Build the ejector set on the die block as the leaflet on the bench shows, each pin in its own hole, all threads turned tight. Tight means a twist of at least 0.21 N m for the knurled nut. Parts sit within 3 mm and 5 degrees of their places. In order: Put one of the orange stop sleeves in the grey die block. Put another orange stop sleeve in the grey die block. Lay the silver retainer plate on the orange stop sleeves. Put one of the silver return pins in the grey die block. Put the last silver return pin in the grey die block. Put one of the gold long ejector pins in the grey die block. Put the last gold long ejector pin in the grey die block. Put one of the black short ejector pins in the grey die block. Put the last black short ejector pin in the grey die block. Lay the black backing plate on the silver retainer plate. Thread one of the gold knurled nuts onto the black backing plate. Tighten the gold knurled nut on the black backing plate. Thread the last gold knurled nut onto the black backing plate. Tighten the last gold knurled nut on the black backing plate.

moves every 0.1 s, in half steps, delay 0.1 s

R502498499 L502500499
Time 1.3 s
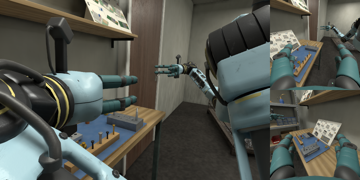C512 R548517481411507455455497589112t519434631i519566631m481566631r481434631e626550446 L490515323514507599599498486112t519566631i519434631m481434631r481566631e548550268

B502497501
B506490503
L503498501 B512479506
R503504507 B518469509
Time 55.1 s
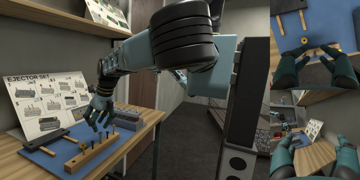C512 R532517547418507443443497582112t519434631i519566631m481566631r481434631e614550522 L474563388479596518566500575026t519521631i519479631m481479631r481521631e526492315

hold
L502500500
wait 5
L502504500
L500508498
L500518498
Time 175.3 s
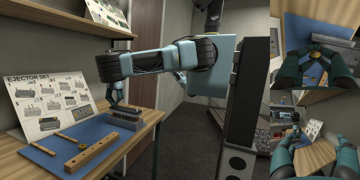C512 R532517547418507443443498582112t519434631i519566631m481566631r481434631e614550522 L481561451500600499596499472000t520502627i519492630m481500628r481509632e489508375

hold
L501498496502490501500t498502502i500513495r500482492
L501498496502476500500t498505502i500509496m500501499r500488494
L501498498502452500500t498513504i500497499m500488503r500501497
L501498498500428500500t498517504i500490500m500481504r500510499
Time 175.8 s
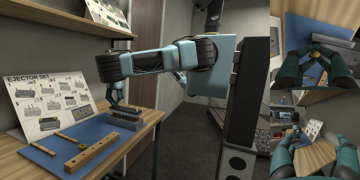C512 R532517547418507443443498582112t519434631i519566631m481566631r481434631e614550522 L481561451500600500597500476000t521501627i519491631m481500627r481509633e489508374

L503498497500402500500t498518504i500488500m500479504r500513499
L503498497500384500500t499517504i500489501m500478504r500513500
L501500498500372500500t499508502i500495501r500506500
L500500498500368500500t499501500i500499500m500497500r500501500
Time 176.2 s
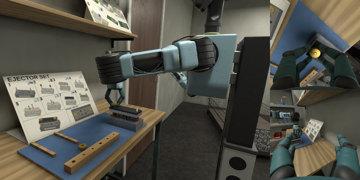C512 R533517547418507443443497582112t519434631i519566631m481566631r481434631e614550522 L481561451500600500597500524022t519520631i519481631m481482631r481519631e489509374

L500500498500366500500t499498499m500502500
L501498498500366500500t500497499
L501498498500364500500
L501498498500364500500
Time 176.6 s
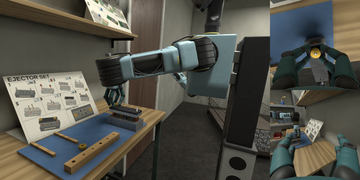C512 R532517547418507443443498582112t519434631i519566631m481566631r481434631e614550522 L481561451500600500548500588024t518520631i519480631m481479631r481520631e489511375

L501498498500364500500
L501500498500364500500
L501500498500364500500
L501498498500364500500
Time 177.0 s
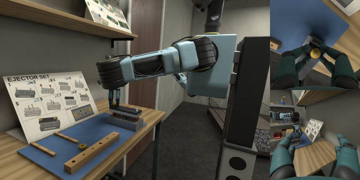C512 R532517547418507443443498582112t519434631i519566631m481566631r481434631e614550522 L481561451500600500484500599023t519520631i519480631m481480631r481520631e490512375

L501498498500364500500
L501498498500372500500
L501492498500402500500
L501482496500436500500
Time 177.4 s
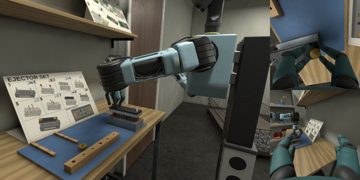C512 R532517547418507443443498582112t519434631i519566631m481566631r481434631e614550522 L481561451500600500417500556023t519520631i519480631m481480631r481520631e490515375

L500468492500456500500
L496460484500460500500
L491468463500458500500
L483484440500454500500
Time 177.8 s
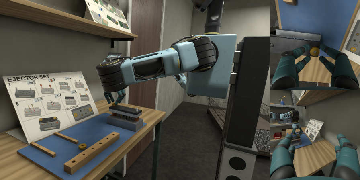C512 R532517547418507443443498582112t519434631i519566631m481566631r481434631e614550522 L481557450500600500406500533023t519520631i519480631m481480631r481520631e490514375

L475506418500452500500
L469524399500450500500
L466534389500448500500
L465538383500448500500
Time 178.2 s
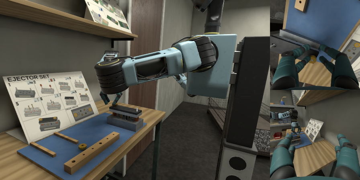C512 R533517547418507443443498582112t519434631i519566631m481566631r481434631e614550522 L477556439500600500400500508023t519520631i519480631m481480631r481520631e491514365

L465540383500448500500
L467540383500450500500
L467542385498450500500
L465540385498450500500
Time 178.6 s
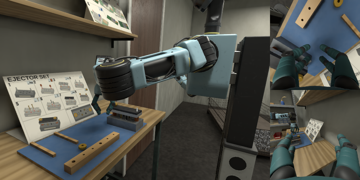C512 R532517547418507443443497582112t519434631i519566631m481566631r481434631e614550522 L471564419500600501403500475023t519520631i519480631m481480631r481520631e498513345

L465540383500448500500
L465540385500448500500
L468540386500450500500
L469540390498452500500
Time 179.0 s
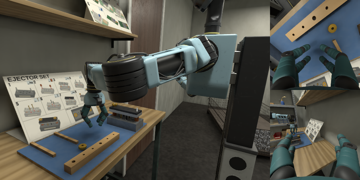C512 R532517547418507443443497582112t519434631i519566631m481566631r481434631e614550522 L465570400500600500414500449023t519520631i519480631m481480631r481520631e505510333

L473538408498460500500
L478534429500468500500
L489524455
L494516477500490500500
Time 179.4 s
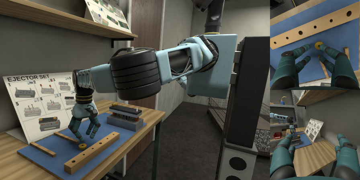C512 R532517547418507443443497582112t519434631i519566631m481566631r481434631e614550522 L461576387500600500426500433023t519520631i519480631m481480631r481520631e509508329

hold
hold
hold
hold
